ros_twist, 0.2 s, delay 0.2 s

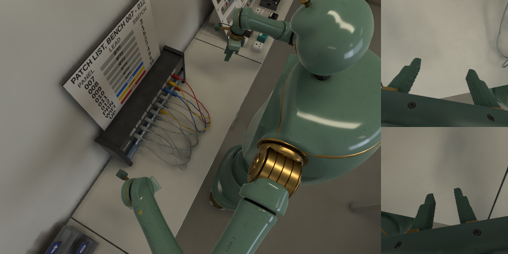R 376 -298 156, 16 8 -98, 42 -91 0, 33. L 376 415 155, 15 -7 -99, -42 -91 0, 77. Base. Camera 165 437 998, 21 -35 -91, -88 -47 -2

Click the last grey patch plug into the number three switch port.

finished: true
